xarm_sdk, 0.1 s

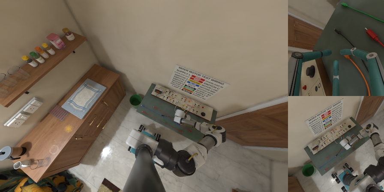R 470 -422 822, 13 -80 -58, -6 58 -81, 26, tips 0 -20 199, 17 10 199, -17 10 199. Base. Camera 30 20 1992, 37 20 -91, 46 -89 0
arm.set_servo_cartesian([470.3, -421.6, 821.6, -125.5, 1.5, -171.6])
arm.set_gripper_position(128)
arm.move_thumb(0.0, -19.7, 199.3)
arm.move_index(17.1, 9.6, 199.3)
arm.move_middle(-16.7, 9.6, 199.4)
base.move(0.0, 0.0, 0.0)

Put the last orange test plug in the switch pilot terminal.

arm.set_servo_cartesian([464.0, -425.6, 799.4, -125.2, 0.2, -170.8])
arm.set_gripper_position(129)
arm.move_thumb(0.0, -19.5, 199.2)
arm.move_index(17.1, 9.7, 199.2)
arm.move_middle(-17.3, 9.9, 199.4)
base.move(-0.1, 0.0, 0.0)
